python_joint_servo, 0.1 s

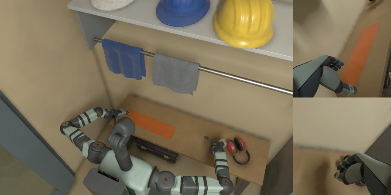R joints 89 74 75 101 36 29 -26, 550 -393 587, 28 29 -91, 76 -65 2, 8, tips 12 29 104, 17 50 105, 3 49 105, -10 50 102. L joints 53 79 116 114 41 14 -91, 478 303 584, 9 -3 -100, -91 41 -9, 66, tips 12 0 105, 18 -78 106, 3 -78 106, -11 -80 102. Torso joints 440. Camera -287 -379 2149, 51 31 -80, 43 -90 -8
right.servo_j([1.547, 1.291, 1.307, 1.770, 0.624, 0.514, -0.461])
right.gripper.move(0.008)
right.move_thumb(0.012, 0.029, 0.104)
right.move_index(0.017, 0.050, 0.105)
right.move_middle(0.003, 0.049, 0.105)
right.move_ring(-0.010, 0.050, 0.102)
left.servo_j([0.932, 1.371, 2.029, 1.991, 0.708, 0.239, -1.584])
left.gripper.move(0.066)
left.move_thumb(0.012, 0.000, 0.105)
left.move_index(0.018, -0.078, 0.106)
left.move_middle(0.003, -0.078, 0.106)
left.move_ring(-0.011, -0.080, 0.102)
torso.move(0.440)

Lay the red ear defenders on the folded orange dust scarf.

right.servo_j([1.558, 1.327, 1.305, 1.781, 0.628, 0.502, -0.474])
right.gripper.move(0.013)
right.move_thumb(0.013, 0.027, 0.104)
right.move_index(0.017, 0.053, 0.105)
right.move_middle(0.003, 0.052, 0.105)
right.move_ring(-0.010, 0.053, 0.102)
left.move_thumb(0.012, 0.001, 0.105)
left.move_ring(-0.011, -0.079, 0.102)
